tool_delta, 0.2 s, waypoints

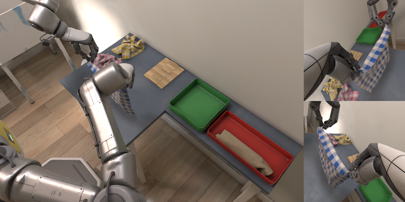R -159 702 550, -7 100 7, 20 -5 98, 0, tips 18 45 133, 24 60 135, 6 58 133, -11 56 132. L -316 704 711, 6 100 -6, -99 5 -16, 0, tips 18 -45 133, 26 -61 135, 6 -60 135, -11 -54 131. Base. Camera 968, -6 83 56, 100 7 0

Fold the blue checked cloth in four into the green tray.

R489510519500500500501t502520491i498485494m500497499r500501500 L492494524500500500500t502479491i496514494m500508496r500500500 B500500500
